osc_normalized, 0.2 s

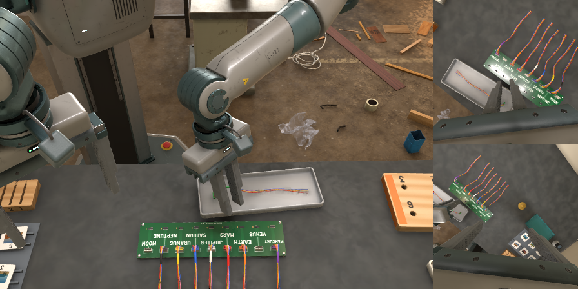R 583 -297 293, 0 0 -100, 0 -100 0, 128. L 609 -21 79, 26 4 -97, 13 -99 0, 22. Camera 956 -318 781, -52 39 -75, 61 80 -1

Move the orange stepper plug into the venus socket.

[0.000, 0.000, 0.000, 0.000, 0.000, 0.000, -1.00, 0.070, -0.018, 0.006, 0.008, 0.010, -0.239, 0.66]
